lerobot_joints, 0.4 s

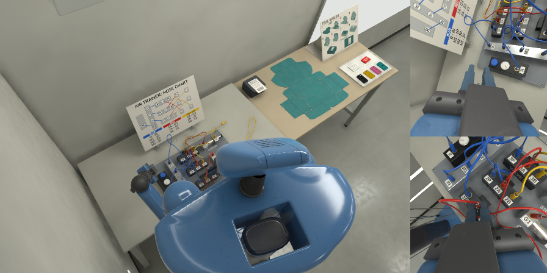R joints -16 -10 126 32 -95 -52, 377 -8 97, 14 60 -79, 97 -23 0, 12. L joints 32 -3 142 38 -109 -83, 432 283 216, 60 -31 -74, -79 -37 -49, 22. Torso joints 667. Base. Camera -262 286 1586, 49 -20 -85, -32 -95 4
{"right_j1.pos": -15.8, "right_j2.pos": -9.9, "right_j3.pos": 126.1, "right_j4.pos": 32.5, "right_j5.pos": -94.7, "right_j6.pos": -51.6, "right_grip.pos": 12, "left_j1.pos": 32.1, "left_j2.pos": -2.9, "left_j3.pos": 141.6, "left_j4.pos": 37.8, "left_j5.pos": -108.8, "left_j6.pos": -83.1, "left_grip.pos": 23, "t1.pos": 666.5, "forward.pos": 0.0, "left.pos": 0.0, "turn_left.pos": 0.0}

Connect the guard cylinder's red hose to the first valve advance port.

{"right_j1.pos": -16.6, "right_j2.pos": -11.1, "right_j3.pos": 124.4, "right_j4.pos": 32.2, "right_j5.pos": -91.6, "right_j6.pos": -52.5, "right_grip.pos": 0, "left_j1.pos": 32.1, "left_j2.pos": -2.9, "left_j3.pos": 141.6, "left_j4.pos": 37.8, "left_j5.pos": -108.9, "left_j6.pos": -83.1, "left_grip.pos": 23, "t1.pos": 666.5, "forward.pos": -0.1, "left.pos": 0.0, "turn_left.pos": 0.0}
